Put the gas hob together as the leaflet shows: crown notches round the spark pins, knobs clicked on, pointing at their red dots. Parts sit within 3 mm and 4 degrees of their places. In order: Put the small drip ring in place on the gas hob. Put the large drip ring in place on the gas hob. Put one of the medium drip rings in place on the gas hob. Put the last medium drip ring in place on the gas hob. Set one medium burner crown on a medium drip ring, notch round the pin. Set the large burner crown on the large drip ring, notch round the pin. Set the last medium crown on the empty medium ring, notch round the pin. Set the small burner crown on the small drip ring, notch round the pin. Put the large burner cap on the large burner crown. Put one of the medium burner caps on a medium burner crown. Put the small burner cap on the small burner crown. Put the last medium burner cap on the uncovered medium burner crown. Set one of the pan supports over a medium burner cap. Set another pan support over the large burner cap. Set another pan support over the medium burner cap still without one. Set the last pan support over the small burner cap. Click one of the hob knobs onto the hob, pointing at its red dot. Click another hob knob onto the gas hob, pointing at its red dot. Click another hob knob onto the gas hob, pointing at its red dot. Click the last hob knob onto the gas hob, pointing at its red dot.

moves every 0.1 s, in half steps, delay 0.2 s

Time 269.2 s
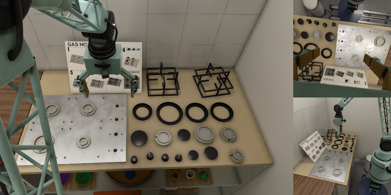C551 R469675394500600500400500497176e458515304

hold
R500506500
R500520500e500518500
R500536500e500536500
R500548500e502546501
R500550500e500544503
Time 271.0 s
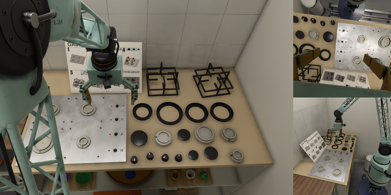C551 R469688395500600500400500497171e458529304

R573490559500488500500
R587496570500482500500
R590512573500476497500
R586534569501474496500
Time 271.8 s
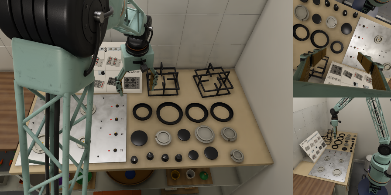C551 R497694418498600499404498472133e471539325

R520624514505474497500
R511622509505476497500
R506610505505482497500
R502594501504490498500
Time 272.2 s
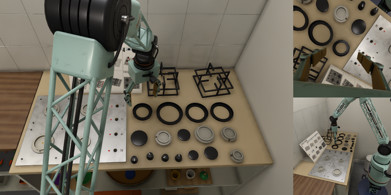C551 R503719423499600498411498454133e479550342

R500568500503496497500
R498542499
R498518499
hold
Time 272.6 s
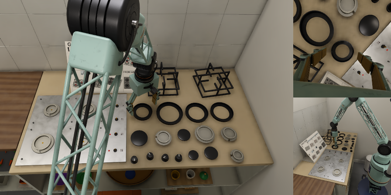C551 R504737423500600499415500448133e483560353

hold
hold
R497512500
R496524502
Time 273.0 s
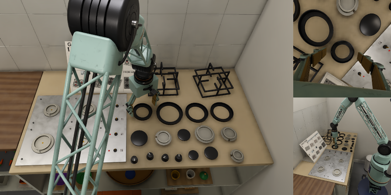C551 R504738423501600500415500448133e483560354

R496530502
R497524503502500501475
R499516502
hold
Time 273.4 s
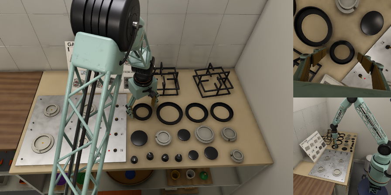C551 R503743423501600500415500448134e483563357

hold
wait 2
R500500500500500500495
hold
hold
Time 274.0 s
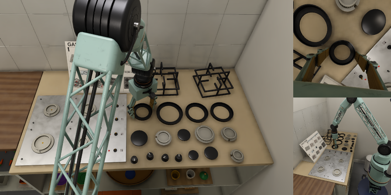C551 R503744423500600500415500448112e484564358

R500486500
R497470497
R482450487
R459440474
R429444454
R405458439
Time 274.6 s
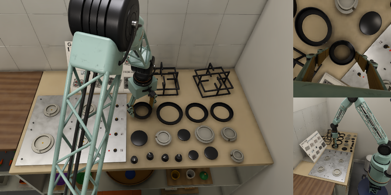C551 R502739423500600501415500448112e482560354

R393476431
R388486428
R390496426
R390498426
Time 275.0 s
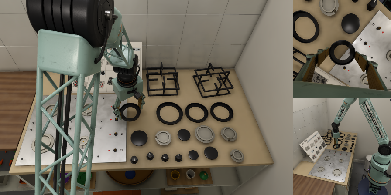C551 R484730411502600502415503448112e469549342

R388500428
R387502426
R387504426
R390506426
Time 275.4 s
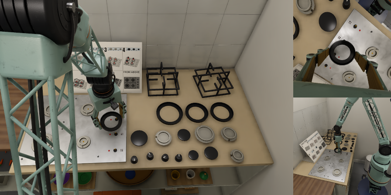C551 R461729395502600502415503448112e456543334

R401512435
R416518445
R444522461
R468520479
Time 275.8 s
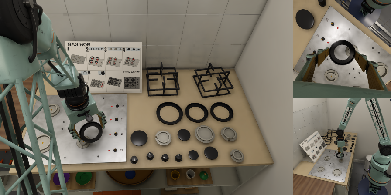C551 R438730381502600502415503448112e442539328

R489514491
R497506500497500503500
hold
hold
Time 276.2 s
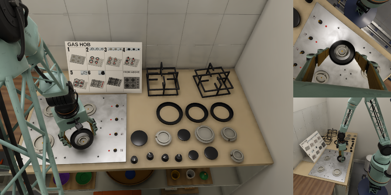C551 R430734375501600501415501448112e437541329

R500512500
R500524500
R499532502
R500532500
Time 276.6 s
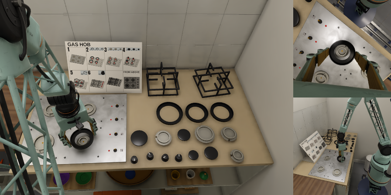C551 R430735375500600500415500448112e438541331

R500528500
R500520500
hold
R500502500
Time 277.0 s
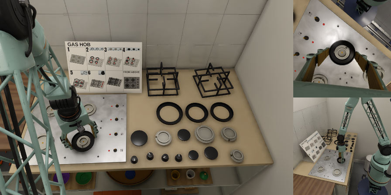C551 R430742375500600500415500448112e436545337

hold
hold
R500500500500500500513
hold
hold
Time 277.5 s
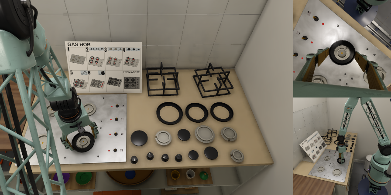C551 R430743375500600500415500448112e436546338

R500498500
hold
R500496500
R500488500
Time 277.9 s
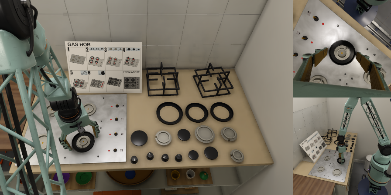C551 R430743375500600500415500448126e436546338

R502478501500500500540
R507472504500500500540
R518472507500500500540
R544478519500500500535
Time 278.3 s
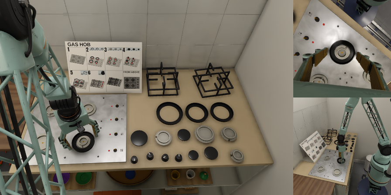C551 R430740375500600500415500448126e437544336

R574484530
R600492542498498499500
R615492547
R622496550500498497500
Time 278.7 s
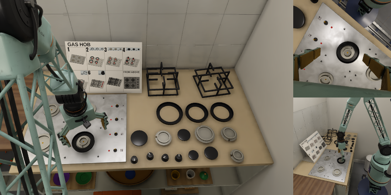C551 R439735379500600500415500448172e444542333

R624500551500496497500
R624500551
R625502550502498494500
R624502549502498494500
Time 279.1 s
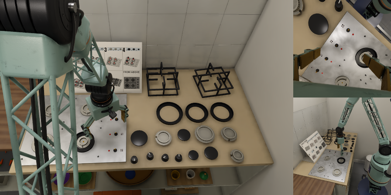C551 R463734389498600499416498446172e460544337

R625502550502496494500
R624502551
R624500551502496494500
R624502551
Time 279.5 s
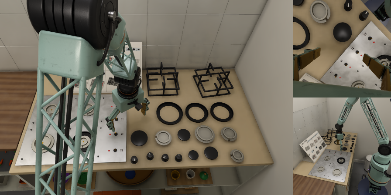C551 R489734400497600499417498444172e475549341

R625504550502496494500
R624508551
R619512550502498494500
R608520546
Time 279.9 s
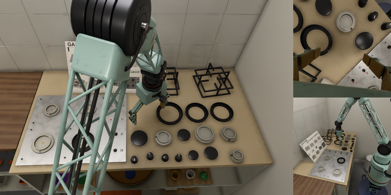C551 R515734411498600499419498441172e490556345

R591528537
R560530524502500494500
R529528512
R509516505
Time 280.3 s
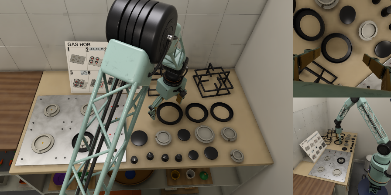C551 R537738420498600499420498441172e503565351

hold
hold
hold
R499512502
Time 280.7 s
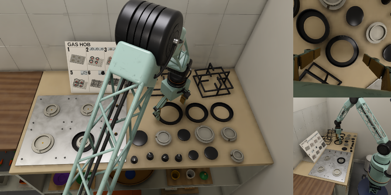C551 R542741422499600500420499441172e506568353

R500524500
R500530500
R500524500500500500474
R500516500
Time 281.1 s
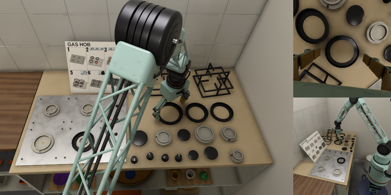C551 R541744422500600500420500441172e506569354

hold
R500502500
hold
hold
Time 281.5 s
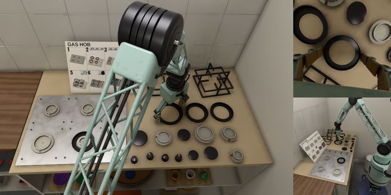C551 R542747422500600500420500441151e507571356

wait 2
R500486500
R496472499
R480450493
R456440487
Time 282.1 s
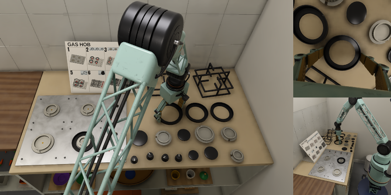C551 R542747422500600500420500441149e506571356

R423442477
R395458470
R379476464
R375484463
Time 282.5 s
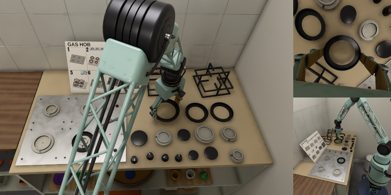C551 R533735419501600501420501441149e499561349

R375494463
R375498463
R374500460
R375500463
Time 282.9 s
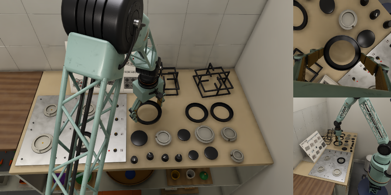C551 R507732412502600501420503441149e482553344

R373502462
R373500462
R373500462
R375500463
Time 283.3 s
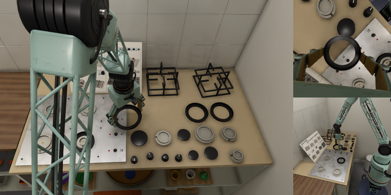C551 R481732404502600501419502441149e467548341

R373502462
R375500463
R375502463
R373500462
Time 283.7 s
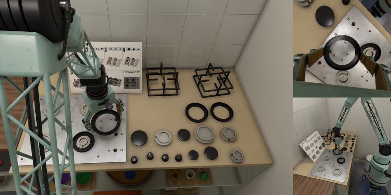C551 R454732395503600501420503441149e452544337

R373500462
R373500464
R373502464
R375502463
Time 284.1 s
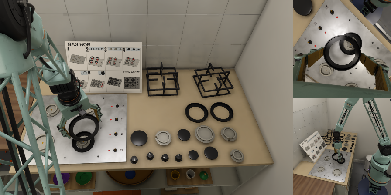C551 R428732387503600501420503441149e436543333

R372504460
R375508463
R386514468
R405516473
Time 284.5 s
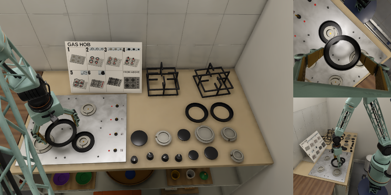C551 R401732379503600501419503441149e420543328

R434520482
R464520490
R487514497
R497504500
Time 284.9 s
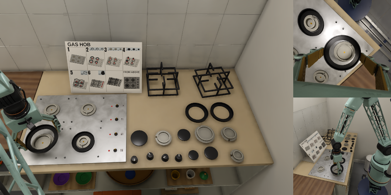C551 R382735373502600501420502440149e407545327

hold
hold
R499512502
R499524502
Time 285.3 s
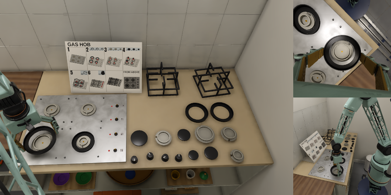C551 R380737373500600500420500440149e406546328

R499534502
R500534500
R500528500
R500520500
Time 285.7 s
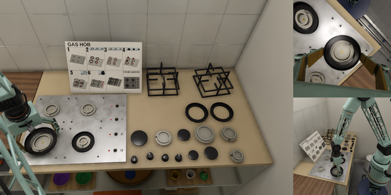C551 R380741373500600500420500440149e404549332

hold
R500502500
hold
hold
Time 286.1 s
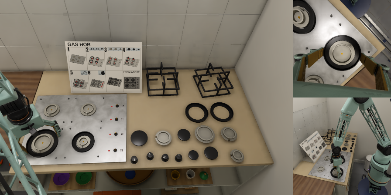C551 R380746373500600500420500441150e402552335

R500500500500500500514
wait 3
R500498500
R500496500
R500488500
R502476501
R512460502500500500489
R528450507
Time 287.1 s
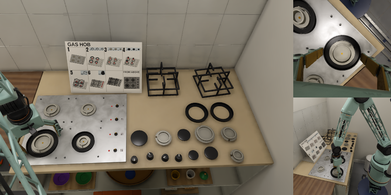C551 R380745373500600500420500441163e403551334

R562452516
R594464524
R616478529
R626486530500498497500
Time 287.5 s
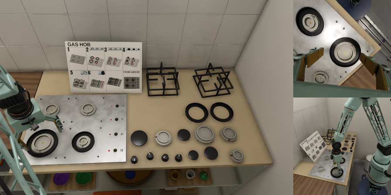C551 R386735375500600500420500440152e411545328

R631494531500498497500
R629498530
R631500531
R631502531502498494500
